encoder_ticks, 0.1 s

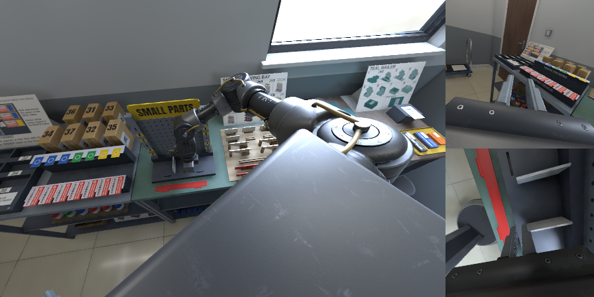R joints 71 23 -107 91 -58 -19 97, 481 -151 84, 6 9 -99, 84 -54 0, 10. L joints -35 30 -24 116 53 5 20, 348 406 195, 96 29 0, 29 -96 0, 26. Torso joints 930. Base. Head -41 56. Camera 104 -47 794, 43 -37 -83, -65 -76 0
2851,2313,826,3088,1383,1827,3153,10,1645,2388,1773,3364,2653,2106,2271,26,930,0,0,2048,1583,2683

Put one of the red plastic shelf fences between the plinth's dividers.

2853,2317,827,3095,1379,1827,3156,10,1646,2387,1773,3364,2653,2106,2270,26,930,0,0,2048,1583,2683
